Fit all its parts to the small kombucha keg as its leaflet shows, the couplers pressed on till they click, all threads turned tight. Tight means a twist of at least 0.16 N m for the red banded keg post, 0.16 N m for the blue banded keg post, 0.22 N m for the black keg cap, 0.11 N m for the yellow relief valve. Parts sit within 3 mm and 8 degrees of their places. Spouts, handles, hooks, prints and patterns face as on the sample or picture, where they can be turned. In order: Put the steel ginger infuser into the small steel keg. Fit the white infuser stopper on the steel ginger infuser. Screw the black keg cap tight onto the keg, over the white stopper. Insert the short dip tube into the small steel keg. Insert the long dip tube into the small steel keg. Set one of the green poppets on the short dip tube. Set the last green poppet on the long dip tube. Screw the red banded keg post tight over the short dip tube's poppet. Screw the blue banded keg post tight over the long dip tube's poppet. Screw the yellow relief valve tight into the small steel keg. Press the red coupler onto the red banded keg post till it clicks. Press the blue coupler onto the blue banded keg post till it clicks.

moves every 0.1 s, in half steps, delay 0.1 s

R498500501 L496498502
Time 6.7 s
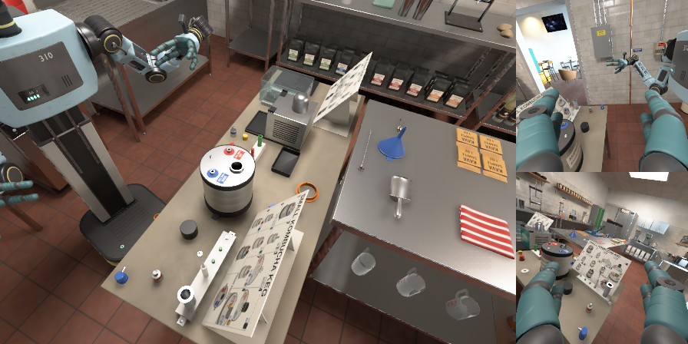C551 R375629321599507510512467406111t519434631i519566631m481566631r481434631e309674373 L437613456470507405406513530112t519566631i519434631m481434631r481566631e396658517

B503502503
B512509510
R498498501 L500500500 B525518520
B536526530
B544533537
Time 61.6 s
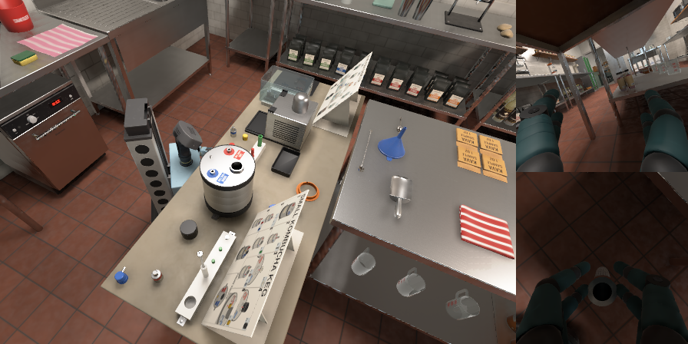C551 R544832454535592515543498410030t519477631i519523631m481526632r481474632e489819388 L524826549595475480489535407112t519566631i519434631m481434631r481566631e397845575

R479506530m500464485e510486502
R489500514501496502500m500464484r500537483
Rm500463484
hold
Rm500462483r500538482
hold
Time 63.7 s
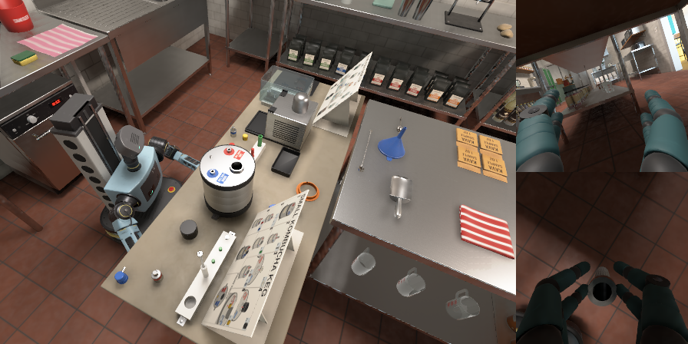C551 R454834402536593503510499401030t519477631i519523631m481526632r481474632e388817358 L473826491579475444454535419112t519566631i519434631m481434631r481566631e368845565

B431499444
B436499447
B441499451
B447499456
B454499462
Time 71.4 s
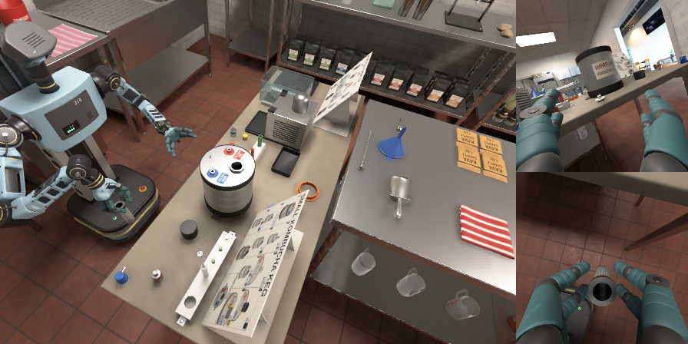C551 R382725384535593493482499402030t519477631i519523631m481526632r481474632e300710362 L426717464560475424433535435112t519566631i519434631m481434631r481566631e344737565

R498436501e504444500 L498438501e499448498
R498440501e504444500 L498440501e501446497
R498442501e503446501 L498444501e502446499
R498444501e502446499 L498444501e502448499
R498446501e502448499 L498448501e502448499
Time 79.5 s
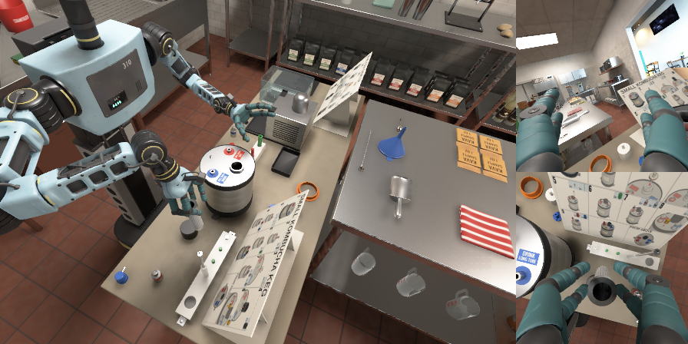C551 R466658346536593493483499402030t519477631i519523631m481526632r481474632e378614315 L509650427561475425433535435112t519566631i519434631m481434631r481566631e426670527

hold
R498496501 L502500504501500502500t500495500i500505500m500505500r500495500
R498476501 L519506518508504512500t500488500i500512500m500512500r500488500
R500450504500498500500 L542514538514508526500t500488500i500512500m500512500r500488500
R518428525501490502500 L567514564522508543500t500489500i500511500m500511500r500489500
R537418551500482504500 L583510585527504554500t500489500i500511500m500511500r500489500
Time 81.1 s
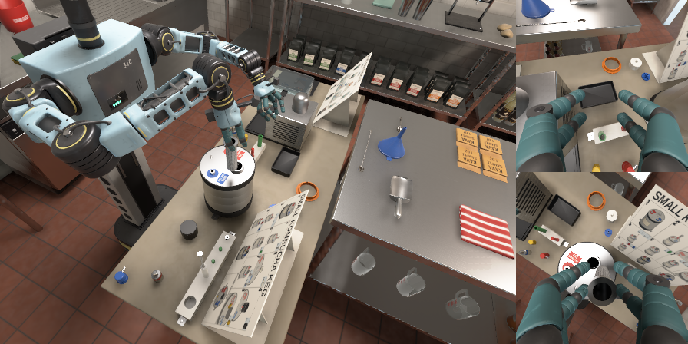C551 R494632389525597505520500402030t519477631i519523631m481526632r481474632e419601341 L527668461549576458440494420036t519526630i519474630m481474630r481526630e450640542

R512532525500490500500 L428578498538472544500
R502522508 L439558493530480530500
R498508501 L460534494519488518500t500503501
L479516497
hold
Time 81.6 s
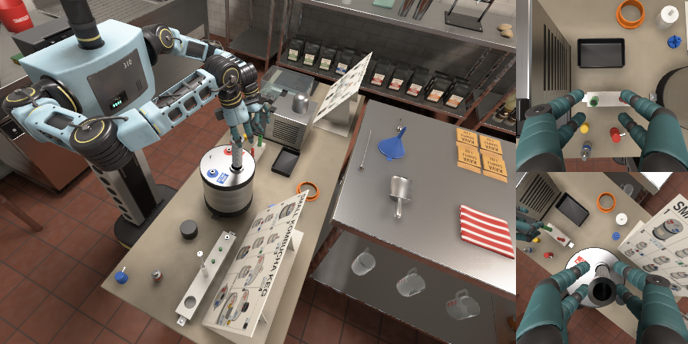C551 R497636395524597506526500403030t519477631i519523631m481526632r481474632e423602348 L515682461532594485456500410049t519533631i519468631m481468631r481532631e456645534

hold
hold
hold
hold
R495498498
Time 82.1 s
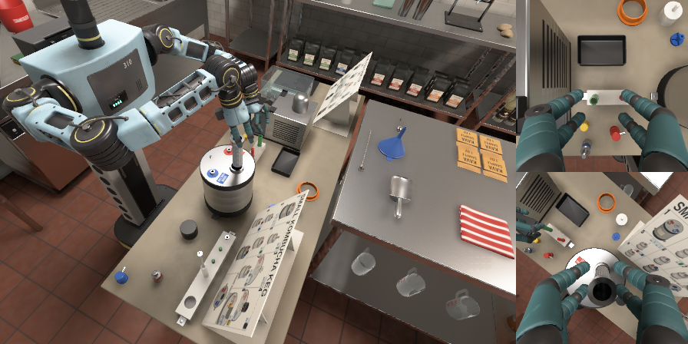C551 R497636395525597506526500403030t519477631i519523631m481526632r481474632e423603348 L514683461531594485457500410050t519533631i519468631m481468631r481532631e457645533

R492498497 L497498497
hold
hold
hold
L496498500
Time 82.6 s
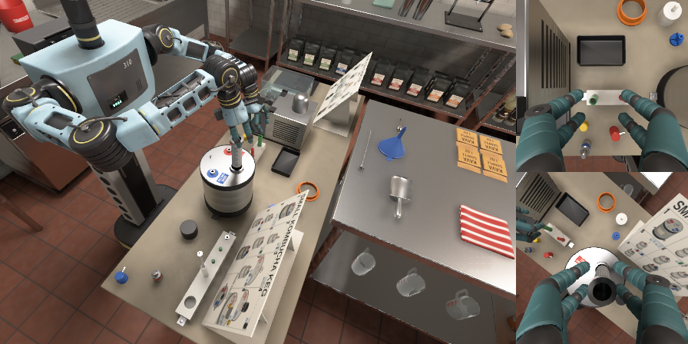C551 R497636395525597506526500403030t519477631i519523631m481526632r481474632e423603347 L514682461531594485457500410050t519533631i519468631m481468631r481532631e457646533

hold
R497500499
R497504499
R497508499
R496512502
R496512502
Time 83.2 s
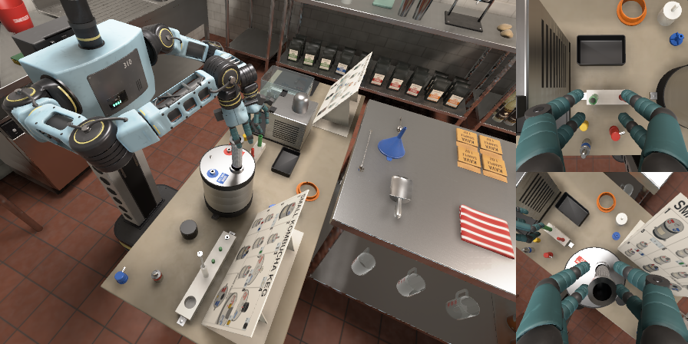C551 R497637395524597506526500403030t519477631i519523631m481526632r481474632e423603347 L514682461531594485457500410050t519533631i519468631m481468631r481532631e457645533

R496512500
R497512499
R497512499
R497510499
hold
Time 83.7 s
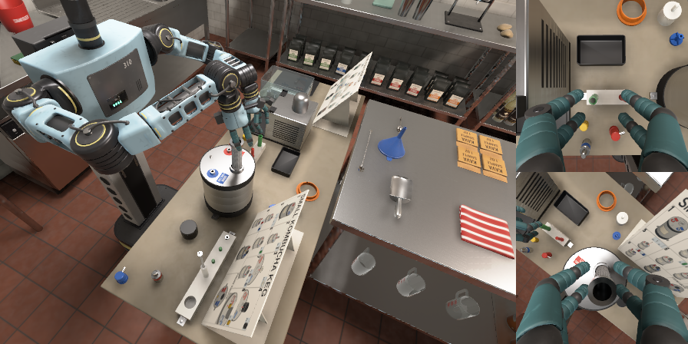C551 R497640395525597506526500403030t519477631i519523631m481526632r481474632e423605347 L514682461531594485457500410050t519533631i519468631m481468631r481532631e457645533

hold
hold
R497524499
R497548499
R497568499e499530494
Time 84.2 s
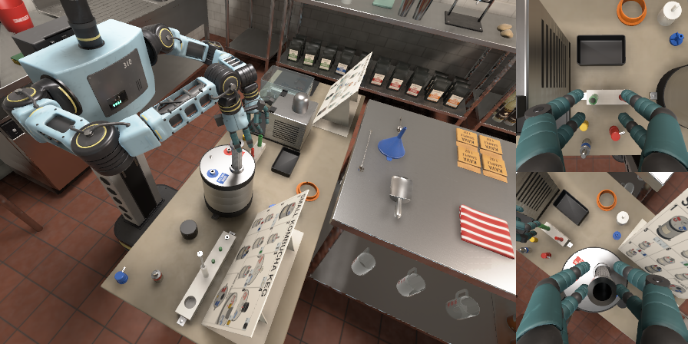C551 R497643395524597506526500403030t519477631i519523631m481526632r481474632e423605347 L514682461531594485457500410050t519533631i519468631m481468631r481532631e457645533

R497574499e500526496
R497580499
R496584500
R496570500
R497554499
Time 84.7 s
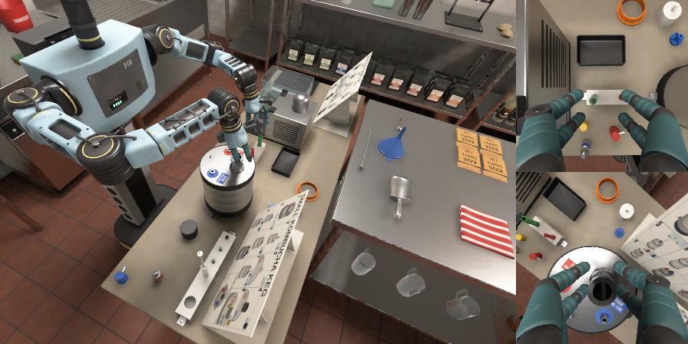C551 R497661395524597506526500403030t519477631i519523631m481526632r481474632e423614345 L514682461531594485457500410050t519533631i519468631m481468631r481532631e457646533

R497534499500500500500
R497522499
hold
hold
hold
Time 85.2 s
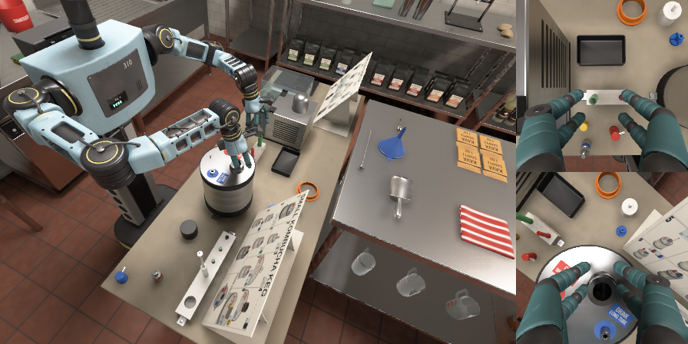C551 R497667395524597506526500403030t519477631i519523631m481526632r481474632e423616345 L514682461531594485457500410050t519533631i519468631m481468631r481532631e457646533

R497502499
hold
R496504500
R496506500
hold
R497506499
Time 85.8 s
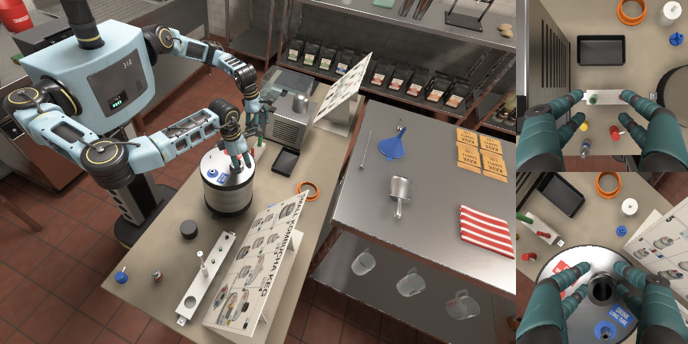C551 R497667395524597506526500403030t519477631i519523631m481526632r481474632e423616345 L514682461531594485457500410050t519533631i519468631m481468631r481532631e457646533

hold
hold
R497500499
hold
hold
R497500499
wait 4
R497498499
hold
hold
hold
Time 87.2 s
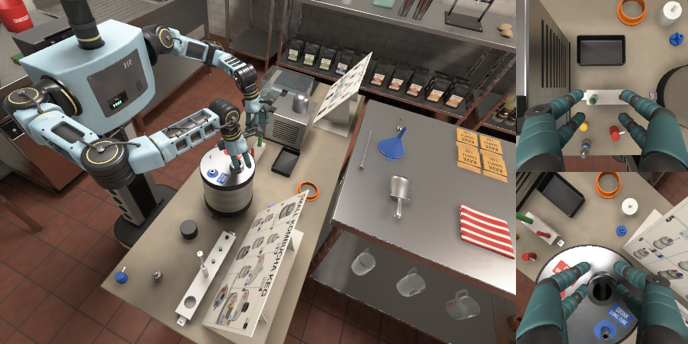C551 R497667395524597506526500403030t519477631i519523631m481526632r481474632e423616345 L514682461531594485457500410050t519533631i519468631m481468631r481532631e457646533

R497500499t500495500i500505500m500464483r500536483
R497504499t500489500i500511500m500471487r500529487
R496506500m500472487r500528487
R496508500m500474488r500526488
Ri500504500m500475489r500525489
Rm500476490r500523490
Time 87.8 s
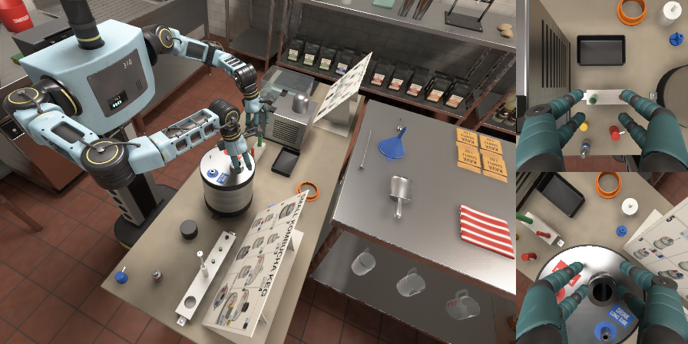C551 R497667395524597506526500403050t519466631i519533631m481527630r481474630e423617345 L514682461531594485457500410050t519533631i519468631m481468631r481532631e457646533

Rm500477491r500522491
Rm500478493r500521493
Rm500480494r500519494
Rm500481495r500518495
Rm500482495r500517495
Rm500484496r500515496
Rm500485497r500514497
Rm500486497r500512497
Rm500488498r500511498
Rm500489498r500509499
Rm500490499r500508499
Rm500492499r500507499
Rm500493500r500506500
R497504499m500495500r500504500
Rm500496500r500503500
Rm500498500r500502500
Rm500499500r500501500
Rm500500501r500499500
Rm500502501r500499500
Rm500503501r500498500
Rm500504501r500497501
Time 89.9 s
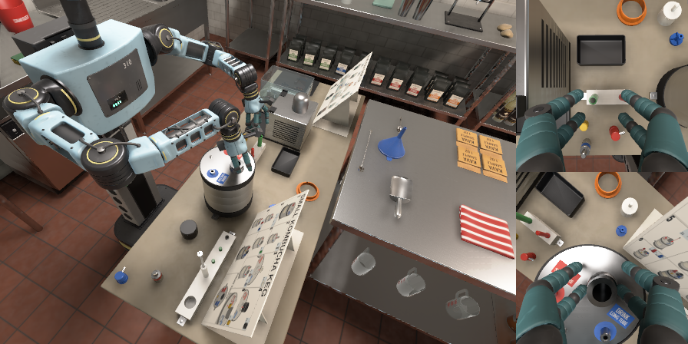C551 R497667395524597506526499403052t519466631i519534631m481528631r481471631e423617345 L514682461531594485457500410050t519533631i519468631m481468631r481532631e457646533

Rm500504501r500496501
Rm500503500
Rm500503500r500497500
hold
R497496499
R497492499
R495472503
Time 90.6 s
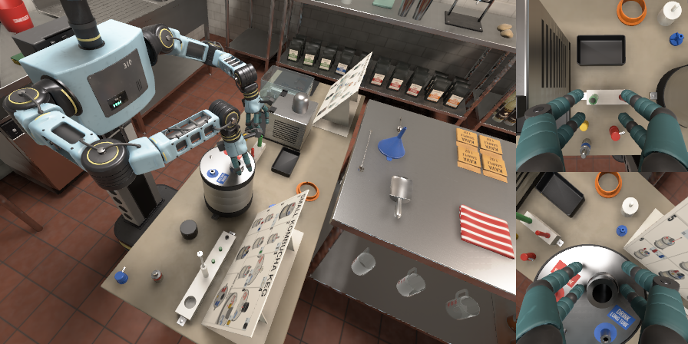C551 R497668395524597506526500403052t519466631i519534631m481534632r481466631e422617345 L514682461531594485457500410050t519533631i519468631m481468631r481532631e457646533

R486452509501498497500
R462444537504494494500
R434452568505492491500
R411472594506490489500e493494490
R403492604508490488500e500496500
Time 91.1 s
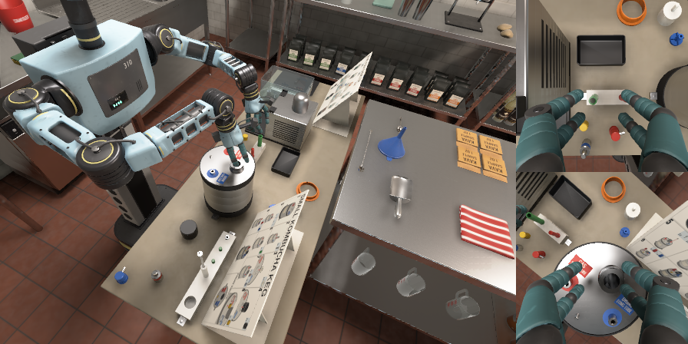C551 R492660401527596508529500404052t519466631i519534631m481534632r481466631e422614344 L514682461531594485457500410050t519533631i519468631m481468631r481532631e457646533

R400514608508490488500
R402530607508488488500
R405548604508488488500
R409562599508488488500
R420586585508490488500
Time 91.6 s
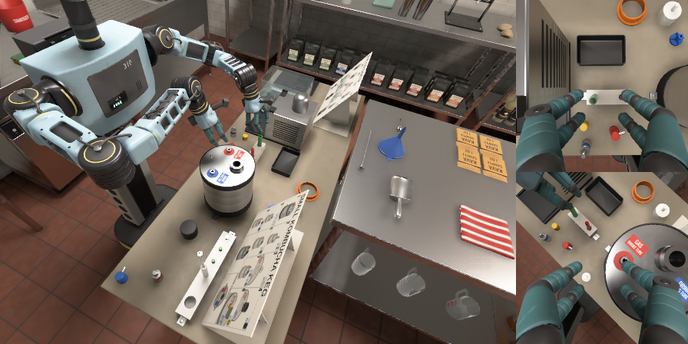C551 R473662423536592515536501407052t519466631i519534631m481534632r481466631e422616345 L514682461531594485457500410050t519533631i519468631m481468631r481532631e457646533

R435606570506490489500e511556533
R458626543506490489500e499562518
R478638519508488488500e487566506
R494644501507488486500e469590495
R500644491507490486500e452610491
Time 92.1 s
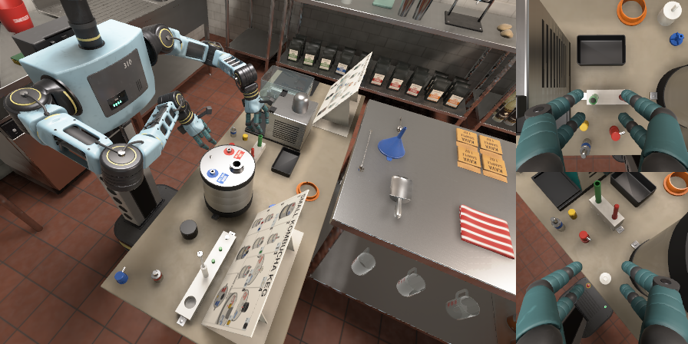C551 R461685438543588521543501410052t519466631i519534631m481534632r481465631e424628351 L514682461531594485457500410050t519533631i519468631m481468631r481532631e457646533

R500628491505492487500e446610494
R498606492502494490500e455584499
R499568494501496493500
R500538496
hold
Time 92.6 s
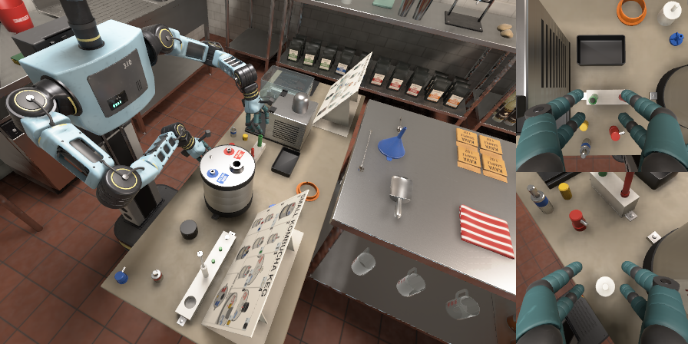C551 R462710437548584527548501412052t519466631i519534631m481534632r481465631e415647350 L514682461531594485457500410050t519533631i519468631m481468631r481532631e457646533

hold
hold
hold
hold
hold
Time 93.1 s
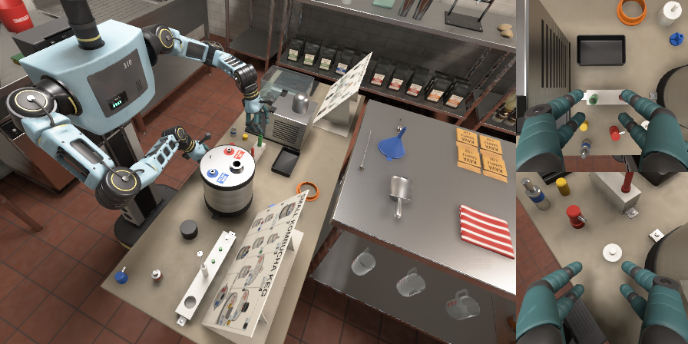C551 R462712437548583527548500412052t519466631i519534631m481534632r481465631e415648350 L514682461531594485457500410050t519533631i519468631m481468631r481532631e457646533

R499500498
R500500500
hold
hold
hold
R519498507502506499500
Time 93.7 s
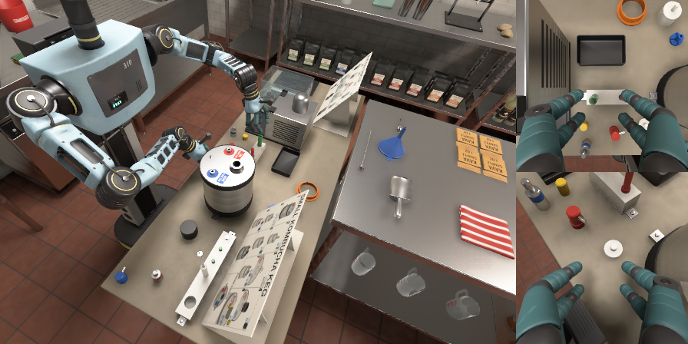C551 R462712437548583527548500412052t519466631i519534631m481534632r481465631e415648350 L514682461531594485457500410050t519533631i519468631m481468631r481532631e457646533

R542498516501512497500
R571498520501518497500
R584498519500522496500e526502556
R578496512500520496500e523498549
R561496507500516496500e518498538
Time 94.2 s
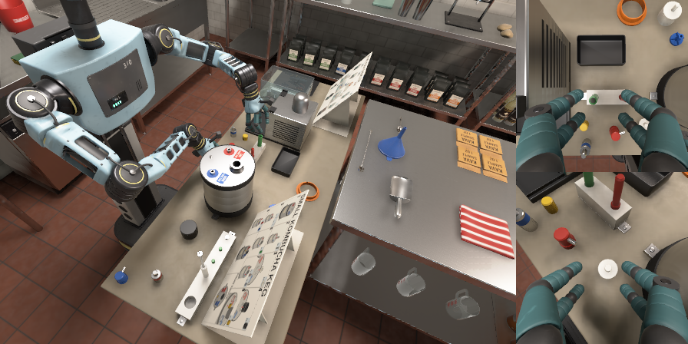C551 R474712440552582522539500408052t519466631i519534631m481534632r481465631e418649357 L514682461531594485457500410050t519533631i519468631m481468631r481532631e457646533

R538496500501510497500e510500522
R518498501501506497500e505500511
R506498499
hold
hold
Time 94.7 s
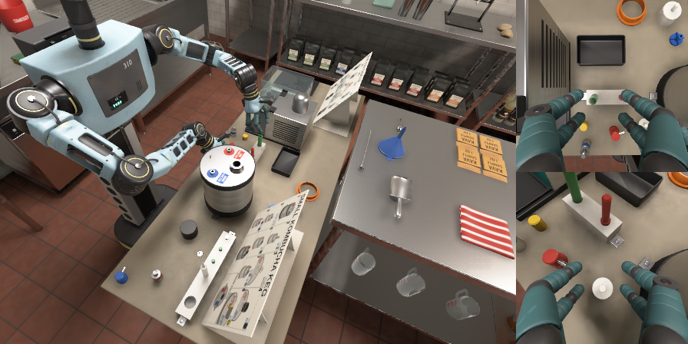C551 R481712440555582519533500406052t519466631i519534631m481534632r481465631e420649362 L514682461531594485457500410050t519533631i519468631m481468631r481532631e457646533

hold
R497510499t500505500i500495500m500495500r500505500
R497522499e487520506
R497526499t500505500i500495500m500495500r500505500e484528508
R497522499t500505500i500495500m500494500r500506500e483526506
R497512497t500505500i500495500r500506500
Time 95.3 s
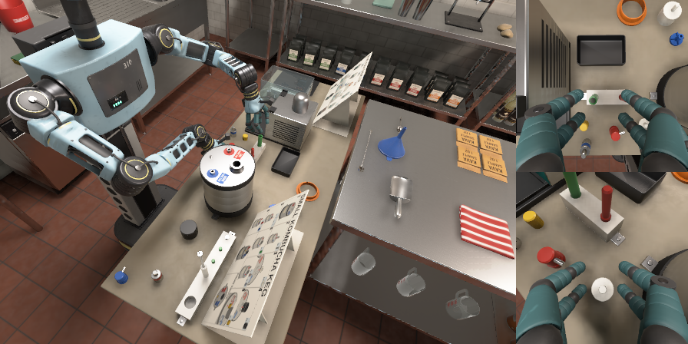C551 R481715440555582519533500406043t519471631i519530631m481530632r481470631e419651363 L514682461531594485457500410050t519533631i519468631m481468631r481532631e457646533

R497506499t500511497i500484496m500484496r500516496
Rt500502500i500497500m500498500r500502500
Rr500499500
Rm500505501
Rt500504500i500496500m500496500r500504500
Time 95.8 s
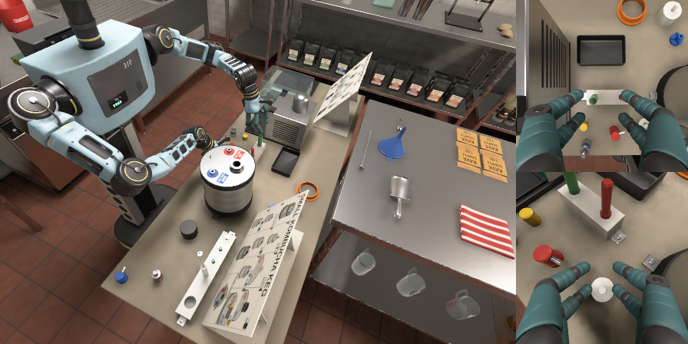C551 R481717440555582519533500406031t519476631i519523631m481523631r481477631e417653364 L514682461531594485457500410050t519533631i519468631m481468631r481532631e457646533

Ri500495500r500505500
Rt500505500
Rt500505500i500495500m500495500r500504500
Rt500505500i500495500m500495500r500504500
Rt500505500i500495500r500504500
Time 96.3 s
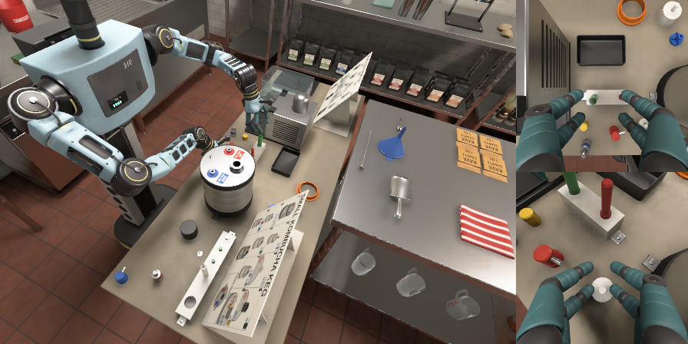C551 R481717440555582519533500406019t519482631i519518631m481518631r481481631e417653364 L514682461531594485457500410050t519533631i519468631m481468631r481532631e457646533

Rt500505500i500495500m500498500r500502500
Rt500505500i500495500m500500499r500499500
Rt500505500i500495500m500500499r500499500
Rt500505500i500495500
Rt500505500i500495500
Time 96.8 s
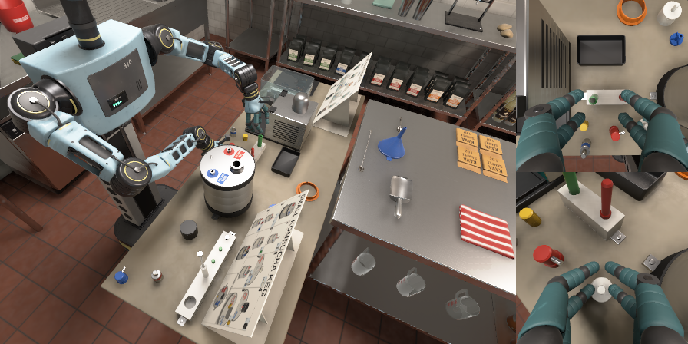C551 R481717440555582519533500406005t519490631i519511631m481517631r481482631e417653364 L514682461531594485457500410050t519533631i519468631m481468631r481532631e457646533

Rt500505500i500495500m500501501
Rt500504500i500495500
Rt500503498i500496498m500496499r500506498
Rt500502500i500497500m500495500r500505500
Rm500495500r500505500
Rt500503499i500495498m500495499r500504499
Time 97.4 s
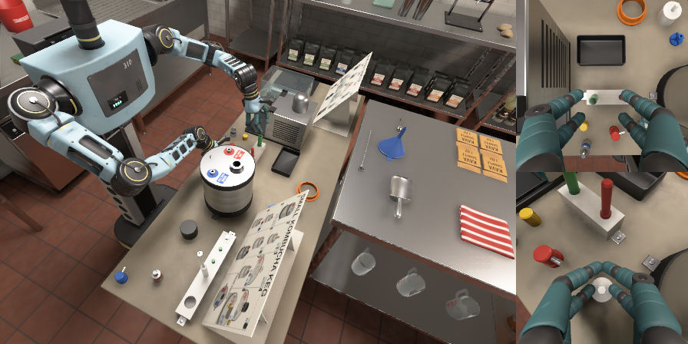C551 R481717440555582519533500406000t519494632i519507632m481517632r481482632e417653364 L514682461531594485457500410050t519533631i519468631m481468631r481532631e457646533

Rt500504498i500494497m500495498r500505498
hold
Ri500494497
R497494499m500495498r500505498
R496466500
R494432501t500503498
R491396504i500495497e518464481
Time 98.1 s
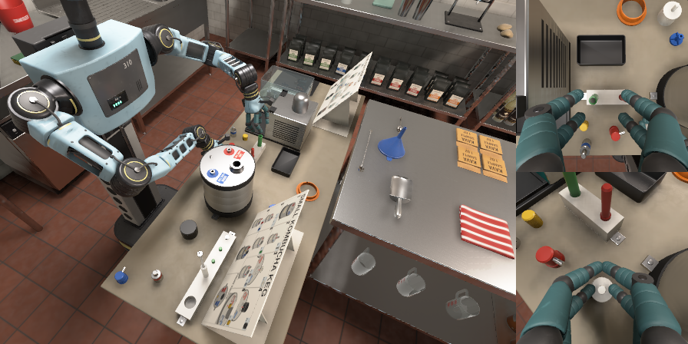C551 R481714440555581519533500406000t519494631i519507631m481517631r481482631e418653363 L514682461531594485457500410050t519533631i519468631m481468631r481532631e457646533

R489374505e522454481
R491362500t500503499e526444479
R492358493i500495498e523444478
R496360478t500502499e518442472
R502364462i500496498e510444465
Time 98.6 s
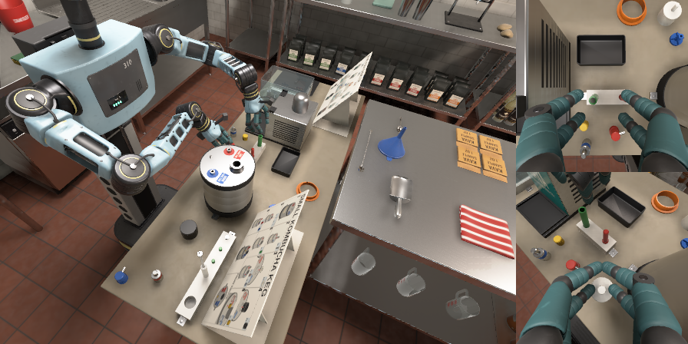C551 R480687440555581519533500406000t519494631i519507631m481517631r481482631e422644359 L514683461531594485457500410050t519533631i519468631m481468631r481532631e457646533

R511372442501498502500e503440454
R517380428
R527394410
R532406397
R537426386
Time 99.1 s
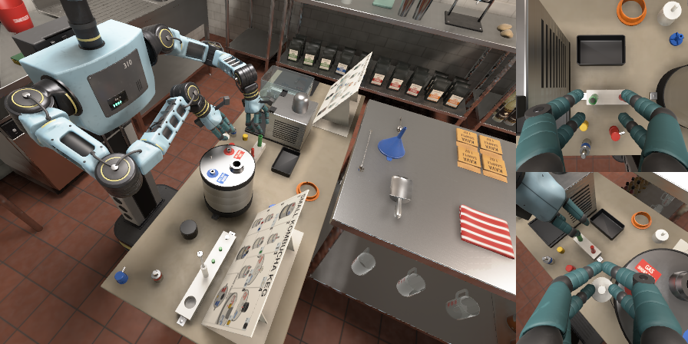C551 R483661426554582520534501406000t519494631i519507631m481517631r481482631e422632349 L514682461531594485456500410050t519533631i519468631m481468631r481532631e457646533

R541442380
R545466373499500498500
R544490376e457490449
R534518403t500502499
R522536437
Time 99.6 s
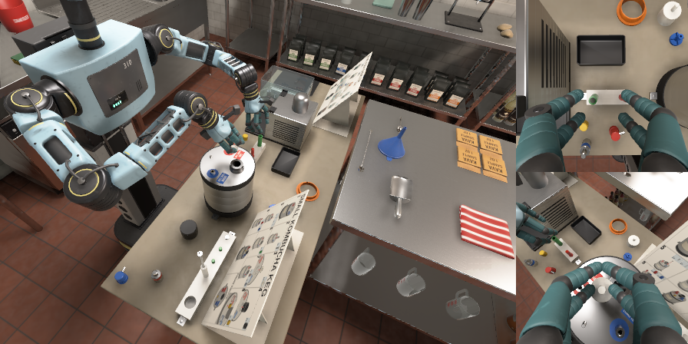C551 R493653401554582520534501406000t519494631i519507631m481517631r481482631e413627336 L514682461531594485456500410050t519533631i519468631m481468631r481532631e457646533

R508536470
R503522488
hold
hold
R497500499
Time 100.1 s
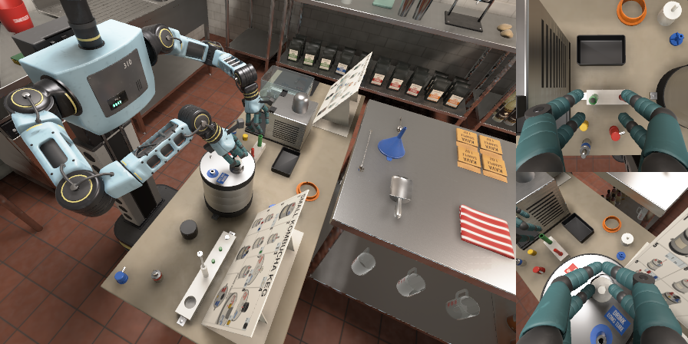C551 R495658395554582520534500406000t519494631i519507630m481517631r481482631e410629333 L514682461531594485457500410050t519533631i519468631m481468631r481532631e457646533

hold
Ri500497498
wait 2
R497504499
R499508498i500496499
R499512498
R499512498
R498512501
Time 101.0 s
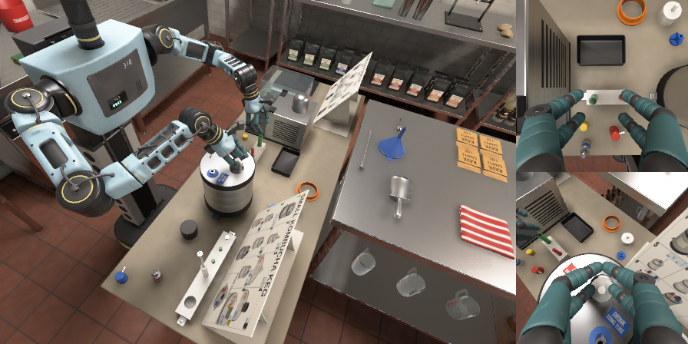C551 R495660395554582520534500406000t519494631i519507630m481517631r481482631e410630333 L514682461531594485457500410050t519533631i519468631m481468631r481532631e457646533

R497514499
R497516499
R497518499t500501499
R497520499
R497522499
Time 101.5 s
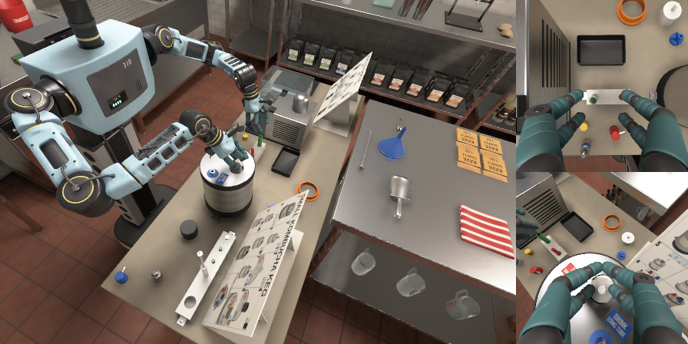C551 R496662395555581520534500406000t519494630i519507631m481517631r481482631e409631333 L514682461531594485457500410050t519533631i519468631m481468631r481532631e457646533

R497522497t500502499
R497526497
hold
R499500498
hold
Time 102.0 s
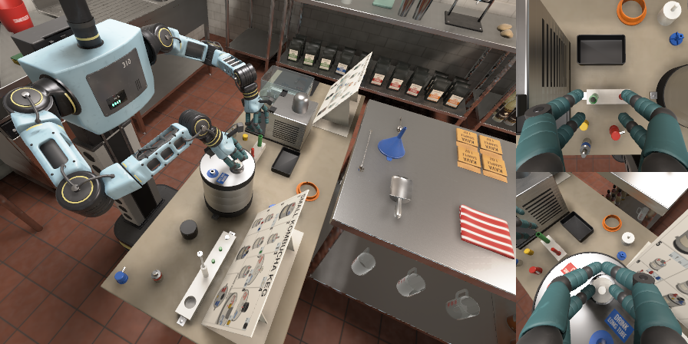C551 R495662395555581520534500406000t519493630i519507630m481518630r481482630e409631333 L514682461531594485457500410050t519533631i519468631m481468631r481532631e457646533

hold
hold
hold
hold
hold
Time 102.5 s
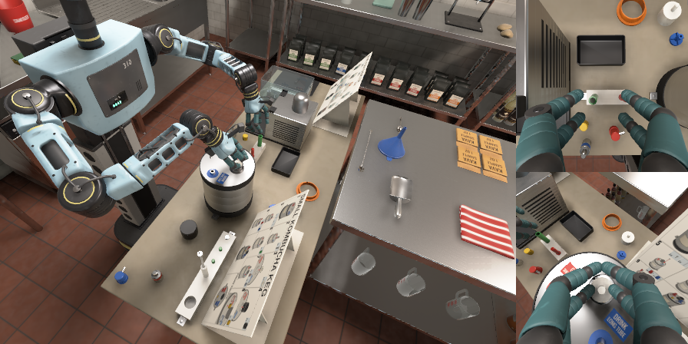C551 R495662395554582520534500406000t519493630i519507630m481517631r481482631e410631333 L514682461531594485457500410050t519533631i519468631m481468631r481532631e457646533

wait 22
R497502499t500493502i500506501m500502500r500498500
Rt500476502i500523502m500514501r500486501
Rt500466501i500534501m500523500r500478500
Rt500471499i500531500m500525500r500477500
Rt500484498i500519498m500516499r500485499
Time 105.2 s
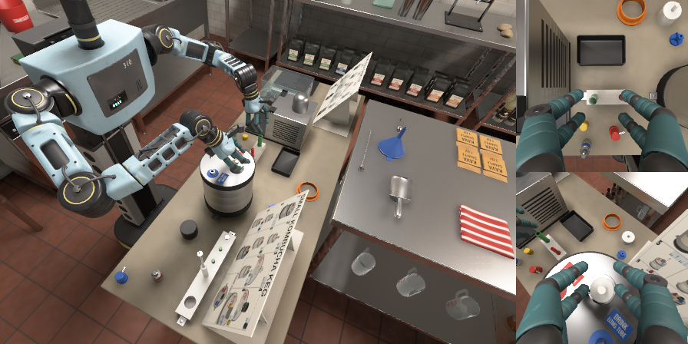C551 R496662395554582520534500406054t519463632i519533632m481534632r481465632e409631333 L514682461531594485457500410050t519533631i519468631m481468631r481532631e457646533

Rr500493500
Rt500499500i500503499m500502500r500498500
hold
Rt500501500i500499500
R497498499
R497496499
R497492497
R494474496498496501500
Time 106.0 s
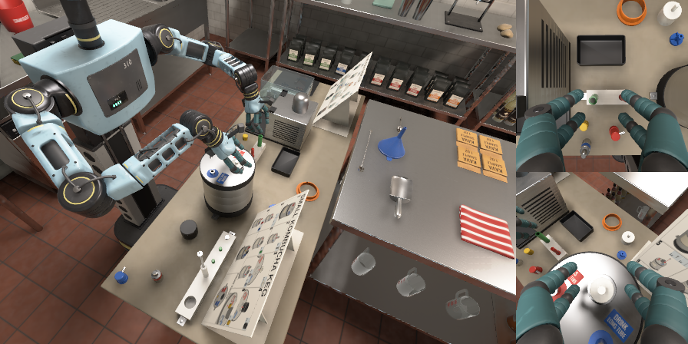C551 R496662395554582520534500406066t519459631i519541631m481541631r481459631e409631333 L514682461531594485457500410050t519533631i519468631m481468631r481532631e457646533

R489456490492490502500
R464456466479472503500
R437472441466454507500
R416502420459438510500
R407526413455430512500
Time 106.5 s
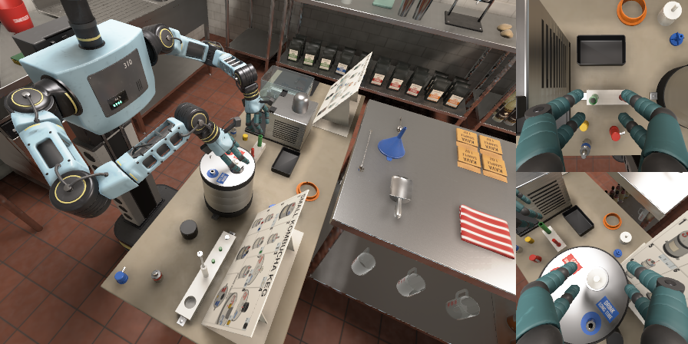C551 R491656390551584519546492412066t519459631i519541631m481541631r481459631e407627330 L514683461531594485456500410050t519533631i519468631m481468631r481532631e457646533

R407548413458428513500e428488454
R409562419458426515500e428488458
R414572423462426518500e435498469
R416580429465424519500e440502475
R419590434467422520500
